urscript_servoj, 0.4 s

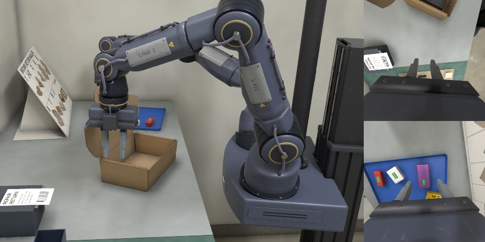R joints 28 63 35 32 -44 87 -101, 636 -417 90, 0 10 -99, 100 0 0, 66. L joints 7 22 13 96 -27 67 -72, 463 235 180, 0 0 -100, -100 0 0, 31. Torso joints 487. Base. Camera 241 1164 632, 6 -93 -36, -100 -8 4
servoj([0.4862, 1.1012, 0.6035, 0.5502, -0.7715, 1.5245, -1.7543]) # right
rq_move(101) # right
servoj([0.1181, 0.3879, 0.2335, 1.6775, -0.4783, 1.1658, -1.2651]) # left
rq_move(184) # left
set_torso([0.487])
set_base([0.000, 0.000, 0.0000])

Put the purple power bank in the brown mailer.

servoj([0.5026, 1.1087, 0.5991, 0.5921, -0.7710, 1.4815, -1.7412]) # right
set_base([0.000, 0.000, -0.0001])
